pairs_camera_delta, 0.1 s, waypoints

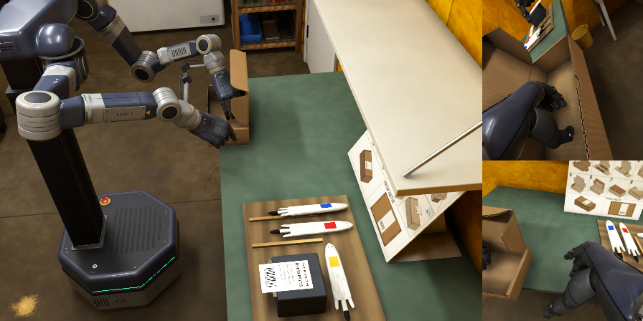R -72 -73 1429, 2 32 95, 99 15 -7, 65, tips 15 -8 124, 15 101 125, 6 44 75, -10 40 66, -21 39 59. L -50 -170 1707, 17 72 67, -32 -60 73, 40, tips 15 -23 123, 21 -76 125, 4 -79 125, -12 -81 121, -28 -83 109. Base. Camera 1870, -5 -74 -67

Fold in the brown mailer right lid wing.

R: position x=-3 y=+1 z=-4 rotation rx=-3.6 ry=-0.9 rz=-1.4 grip=-4 thumb thumb_x=+0 thumb_y=+2 thumb_z=+1 index index_x=+0 index_y=-1 index_z=+1 middle middle_x=+0 middle_y=+0 middle_z=-1 ring ring_x=+0 ring_y=+0 ring_z=+0 little little_x=-1 little_y=+0 little_z=+0 | L: position x=+2 y=+2 z=-3 rotation rx=+0.0 ry=+3.5 rz=-1.7 grip=-34 thumb thumb_x=+1 thumb_y=-11 thumb_z=-4 index index_x=+0 index_y=+7 index_z=-1 middle middle_x=+0 middle_y=+7 middle_z=-1 ring ring_x=+0 ring_y=+3 ring_z=+0 little little_x=+0 little_y=+3 little_z=+0 | base forward=+0 left=+0 turn_left=+0.0
